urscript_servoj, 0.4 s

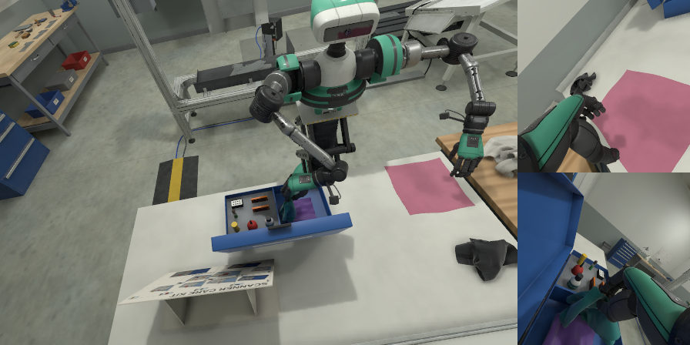R joints 117 25 -131 85 -94 112 -31, 504 -299 996, -6 -35 -94, -19 -92 35, 0, tips 15 41 123, 21 55 125, 4 55 124, -13 51 122, -28 53 109. L joints 50 91 -54 113 88 -44 -2, 462 360 953, 1 -1 -100, -91 41 -1, 72, tips 15 -3 125, 21 -90 126, 4 -90 125, -12 -91 122, -27 -89 109. Torso joints 281. Base. Camera 974 -364 1781, -62 -4 -78, 12 98 -14
servoj([2.0364, 0.4450, -2.2948, 1.4829, -1.6482, 1.9597, -0.5358]) # right
rq_move(255) # right
set_thumb([0.015, 0.041, 0.123]) # right
set_index([0.021, 0.055, 0.125]) # right
set_middle([0.004, 0.055, 0.124]) # right
set_ring([-0.013, 0.051, 0.122]) # right
set_little([-0.028, 0.053, 0.109]) # right
servoj([0.8745, 1.5871, -0.9503, 1.9707, 1.5432, -0.7624, -0.0385]) # left
rq_move(63) # left
set_thumb([0.015, -0.003, 0.125]) # left
set_index([0.021, -0.090, 0.126]) # left
set_middle([0.004, -0.090, 0.125]) # left
set_ring([-0.012, -0.091, 0.122]) # left
set_little([-0.027, -0.089, 0.109]) # left
set_torso([0.281])
set_base([0.000, 0.000, 0.0000])

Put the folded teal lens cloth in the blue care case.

servoj([2.0459, 0.4309, -2.2875, 1.5346, -1.6371, 1.9039, -0.5202]) # right
set_thumb([0.016, 0.052, 0.119]) # right
set_index([0.020, 0.048, 0.123]) # right
set_middle([0.004, 0.053, 0.124]) # right
servoj([0.8763, 1.5895, -0.9485, 1.9729, 1.5451, -0.7641, -0.0381]) # left
rq_move(62) # left
set_index([0.021, -0.090, 0.125]) # left
set_middle([0.004, -0.091, 0.125]) # left
set_little([-0.027, -0.092, 0.108]) # left
set_torso([0.279])
set_base([0.000, 0.000, -0.0001])
